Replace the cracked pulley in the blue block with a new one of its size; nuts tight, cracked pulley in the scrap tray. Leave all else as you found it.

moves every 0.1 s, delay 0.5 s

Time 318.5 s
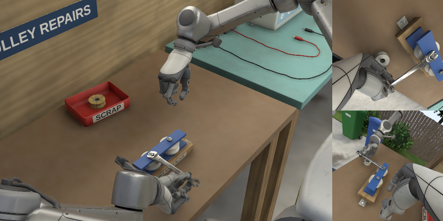C538 R513686498507599487438494422011t517532622i518570624m507547580r489544571e601607512 L516701435574511566508401508000t517457634i527444636m507443635r489454560e448618341

L481499495501517500500t503460477e500505510
L481499495500516500500t503460478e499510509
L482500497500515500500t503460477e498514508
L483500498500514500500t503460477e498516509
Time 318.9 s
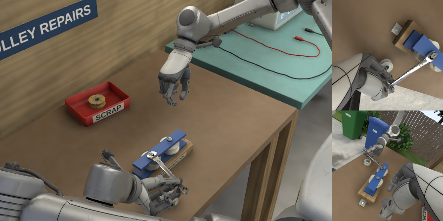C538 R513686498507599487438494422011t517532622i518570624m507547580r489544571e601607512 L509701430589511545510401506000t517457634i527444636m507443636r489454560e449613344

L484500499501512500500t503460477e499514511
L485500499501511500500t503460477e500510511
L487500500500510501500t503460477
L489500500500509500500t503460477
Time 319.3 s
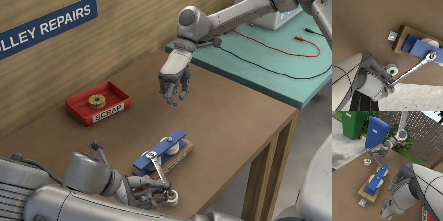C538 R513686498507599487438494422011t517532622i518570624m507547580r489544571e601607512 L502701427597511522510401503000t517457634i526443636m507443636r489454560e449616347

L490500500501508500500t503460477
L491500500501506500500t503460477
Lt503460477
Lt503460477
